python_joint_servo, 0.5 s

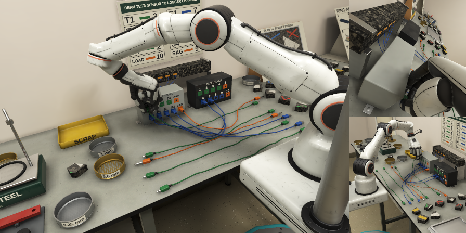R joints -38 53 54 -69 122 95, 633 304 91, 3 0 -100, -11 -99 0, 6, tips 20 54 176, 35 83 179, 8 80 178, -14 60 80, -31 59 72. Torso joints 468. Base. Camera -234 552 539, 80 -34 -49, -44 -90 -9
arm.servo_j([-0.666, 0.932, 0.945, -1.200, 2.123, 1.665])
arm.gripper.move(0.006)
arm.move_thumb(0.020, 0.054, 0.176)
arm.move_index(0.035, 0.083, 0.179)
arm.move_middle(0.008, 0.080, 0.178)
arm.move_ring(-0.014, 0.060, 0.080)
arm.move_little(-0.031, 0.059, 0.072)
torso.move(0.468)
base.move(0.000, 0.000, 0.000)

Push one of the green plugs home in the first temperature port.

arm.servo_j([-0.667, 0.907, 0.987, -1.182, 2.075, 1.699])
arm.gripper.move(0.019)
arm.move_thumb(0.021, 0.046, 0.176)
arm.move_index(0.034, 0.087, 0.178)
arm.move_middle(0.009, 0.087, 0.178)
arm.move_ring(-0.014, 0.057, 0.089)
arm.move_little(-0.031, 0.057, 0.082)
